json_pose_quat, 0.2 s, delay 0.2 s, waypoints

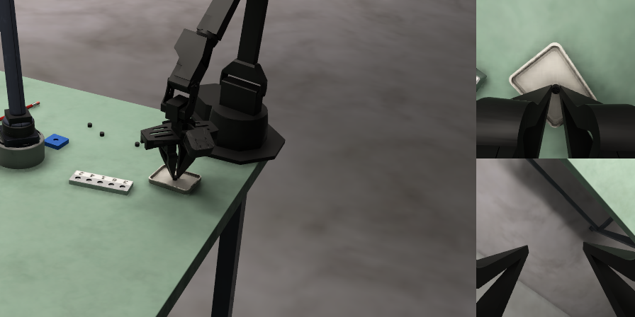R 395 -470 198, -6 -1 -100, -2 100 0, 66. L 185 269 20, -2 0 -100, -1 100 0, 9. Camera 1438 -306 838, -76 43 -49, 44 89 10
{"right": {"position": [0.395, -0.470, 0.198], "rotation": [0.029, 0.008, -1.000, 0.003], "gripper": 0.066}, "left": {"position": [0.185, 0.269, 0.020], "rotation": [0.011, 0.003, -1.000, -0.001], "gripper": 0.009}}

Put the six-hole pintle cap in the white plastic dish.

{"left": {"position": [0.185, 0.270, 0.020], "rotation": [0.013, -0.002, -1.000, 0.000], "gripper": 0.019}}
